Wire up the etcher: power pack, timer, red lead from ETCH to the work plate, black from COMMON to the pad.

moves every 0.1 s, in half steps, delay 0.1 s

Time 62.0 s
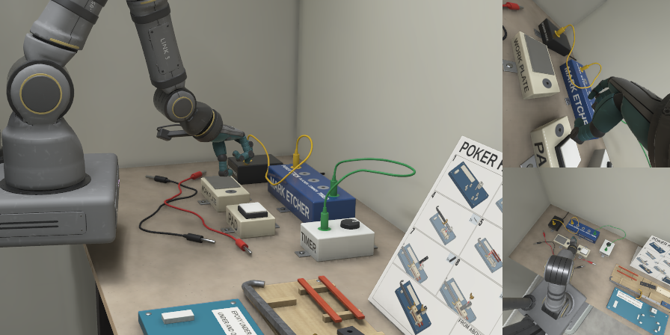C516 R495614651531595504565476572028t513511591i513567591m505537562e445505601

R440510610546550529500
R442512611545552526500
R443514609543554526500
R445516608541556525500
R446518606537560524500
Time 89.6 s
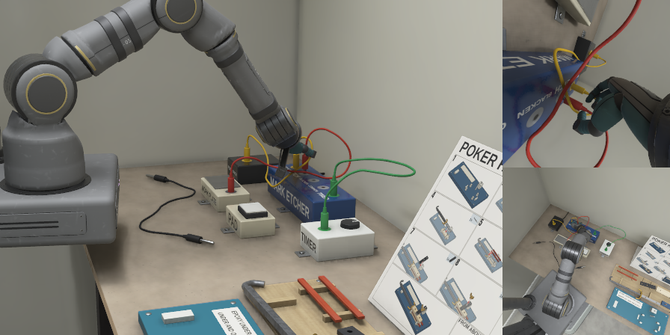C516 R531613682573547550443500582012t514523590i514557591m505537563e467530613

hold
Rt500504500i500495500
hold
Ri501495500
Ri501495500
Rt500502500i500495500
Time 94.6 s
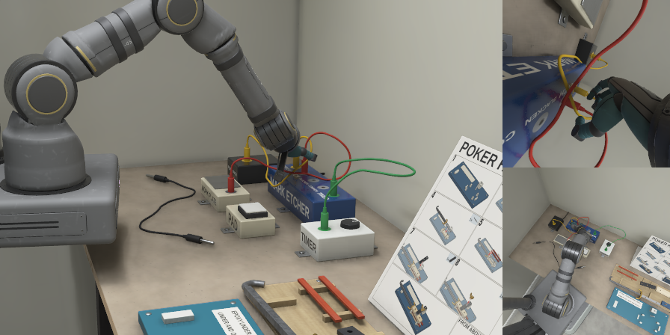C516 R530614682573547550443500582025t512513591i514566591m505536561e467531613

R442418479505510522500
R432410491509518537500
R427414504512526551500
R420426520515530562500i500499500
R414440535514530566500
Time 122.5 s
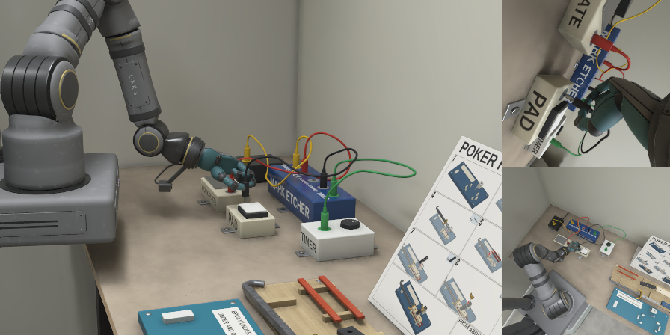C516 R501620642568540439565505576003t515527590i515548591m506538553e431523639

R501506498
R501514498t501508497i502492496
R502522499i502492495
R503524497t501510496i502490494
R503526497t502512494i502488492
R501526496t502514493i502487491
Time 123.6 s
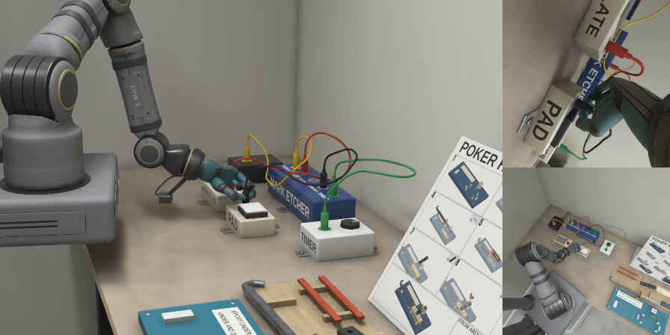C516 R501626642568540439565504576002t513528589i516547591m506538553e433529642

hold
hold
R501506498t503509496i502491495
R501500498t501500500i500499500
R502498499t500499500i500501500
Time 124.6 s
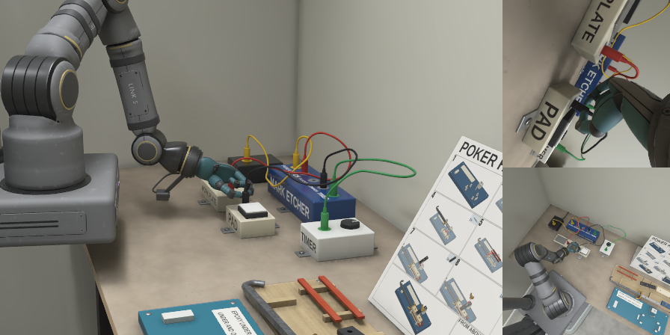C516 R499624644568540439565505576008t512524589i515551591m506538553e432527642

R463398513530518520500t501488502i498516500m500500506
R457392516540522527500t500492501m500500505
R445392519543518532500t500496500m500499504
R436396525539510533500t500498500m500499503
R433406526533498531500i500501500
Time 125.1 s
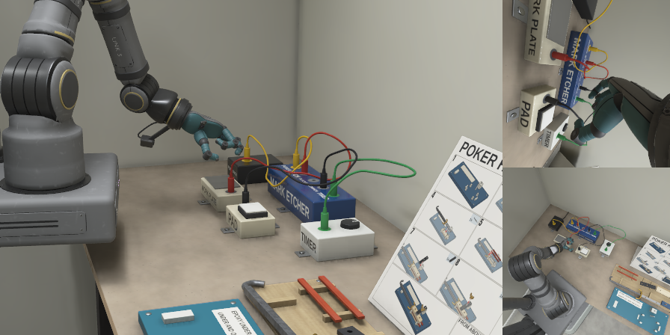C516 R489605648553564444573499569030t512510591i513569591m506537561e426507623

R435420526527488530500
R446438523521486524500
R458454518515486521500
R474474512
R488488505
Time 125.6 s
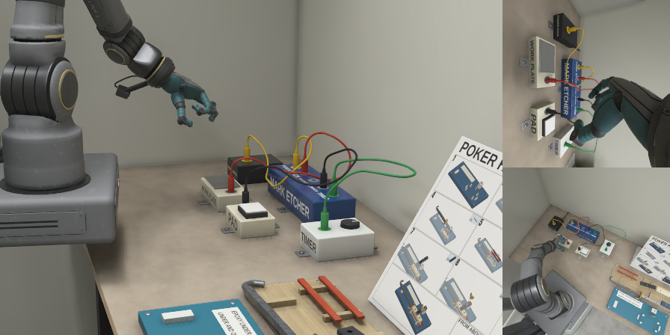C516 R477591653543581460568500574031t512509591i513569591m506536562e419497600

R498496501501498502500
hold
hold
hold
hold
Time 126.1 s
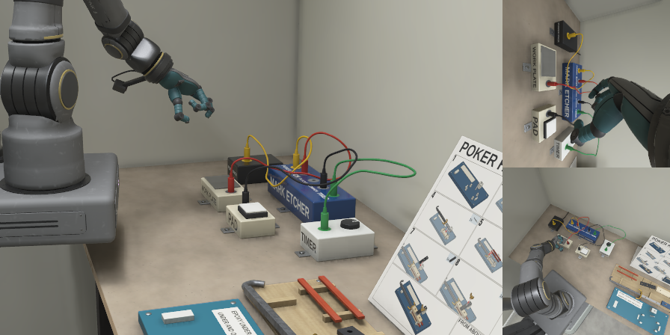C516 R476590654542582462567501575031t512509591i513569591m506536562e419497597

hold
hold
hold
hold
hold
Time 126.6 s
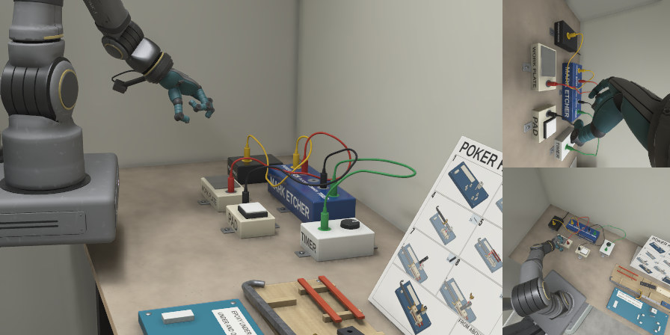C516 R476590654542582462567501575031t512509591i513569591m506536562e419497597

hold
hold
hold
hold
hold
R501500498
done
